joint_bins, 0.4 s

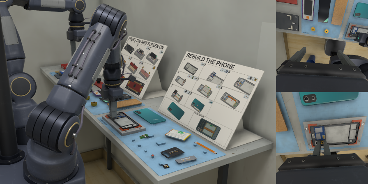R joints -37 51 9 89 -26 57 65, 399 106 34, 0 0 -100, -6 -100 0, 9. L joints -5 -3 -11 96 -21 85 -5, 356 346 241, 0 0 -100, 0 -100 0, 110. Torso joints 508. Base. Camera -146 -949 515, 51 80 -31, 85 -53 0

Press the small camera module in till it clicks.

128 129 128 128 128 127 128 0 128 128 128 128 128 128 128 255 128 128 128 128
